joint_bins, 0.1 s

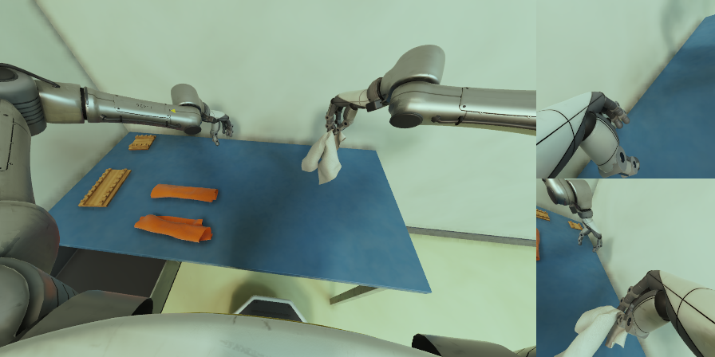R joints 82 71 -76 125 68 -49 44, 629 -149 405, 7 5 -100, 78 62 9, 0, tips 18 45 133, 26 60 135, 7 61 135, -11 55 132. L joints 84 65 -101 101 63 -33 50, 731 263 261, -2 1 -100, -93 37 2, 60, tips 12 -13 134, 25 -89 136, 6 -89 135, -12 -89 131. Torso joints 793. Base. Head 6 50. Camera 133 8 739, 64 7 -77, 11 -99 0

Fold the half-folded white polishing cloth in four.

129 127 128 131 134 129 120 1 128 128 128 128 128 128 128 128 128 128 128 128 128 128 128 128 128 128 128 147 128 128 128 128 128 128 128 128 128 128 128 128 128 128 128 128 128 128
